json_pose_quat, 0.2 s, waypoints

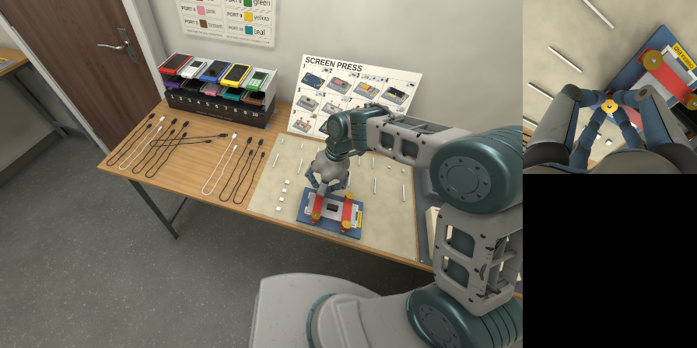R 456 30 61, 0 0 -100, -96 27 0, 21, tips 0 -20 156, 19 0 157, 0 20 157, -21 0 157. Base. Camera 13 173 690, 59 8 -80, 13 -99 0
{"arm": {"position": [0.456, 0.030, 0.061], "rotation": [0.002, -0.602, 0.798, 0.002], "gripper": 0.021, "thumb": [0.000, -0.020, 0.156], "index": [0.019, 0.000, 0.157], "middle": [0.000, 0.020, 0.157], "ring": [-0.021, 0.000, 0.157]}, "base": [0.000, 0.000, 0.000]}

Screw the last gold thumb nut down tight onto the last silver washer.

{"arm": {"position": [0.456, 0.030, 0.058], "rotation": [0.000, -0.515, 0.857, -0.002], "gripper": 0.007, "thumb": [0.000, -0.008, 0.150], "index": [-0.003, 0.000, 0.145], "middle": [0.000, -0.002, 0.145], "ring": [0.003, 0.000, 0.145]}}
